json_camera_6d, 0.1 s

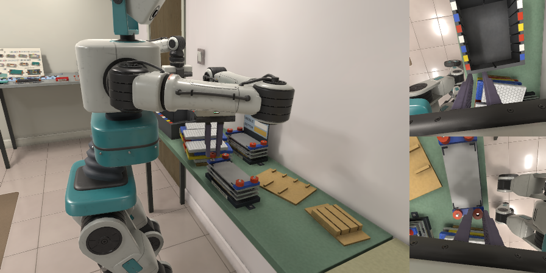R 28 56 939, -3 93 37, -98 4 -20, 24. L -126 -160 1261, -2 93 37, 90 -14 41, 23. Base. Camera 500, 2 -93 -37
{"right": {"position": [0.028, 0.056, 0.939], "rotation": [0.198, 0.367, -0.909, -0.980, 0.044, -0.196], "gripper": 0.024}, "left": {"position": [-0.126, -0.160, 1.261], "rotation": [-0.438, -0.344, 0.831, 0.899, -0.144, 0.414], "gripper": 0.023}, "base": [0.000, 0.000, 0.000]}

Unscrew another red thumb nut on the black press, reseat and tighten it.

{"right": {"position": [0.028, 0.058, 0.940], "rotation": [0.198, 0.368, -0.908, -0.980, 0.045, -0.196], "gripper": 0.018}, "left": {"position": [-0.126, -0.160, 1.261], "rotation": [-0.438, -0.344, 0.831, 0.899, -0.144, 0.414], "gripper": 0.023}, "base": [0.000, 0.000, 0.000]}
